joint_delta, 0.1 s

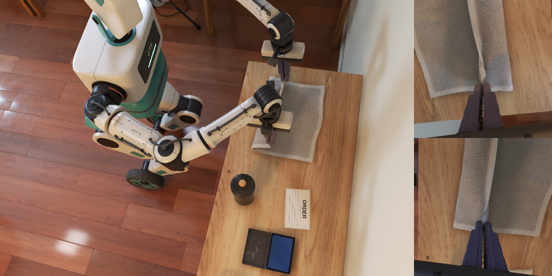R joints 100 28 -85 65 92 -101 132, 582 -204 65, 5 -1 -100, 100 -7 5, 4. L joints 114 2 -116 49 121 -84 128, 600 43 64, 10 -1 -99, -99 7 -10, 4. Torso joints 177. Base. Camera 628 -718 1207, -20 39 -90, 97 20 -13

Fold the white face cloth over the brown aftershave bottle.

R491495498487493510491496 L492501498503491517502496 B500500500
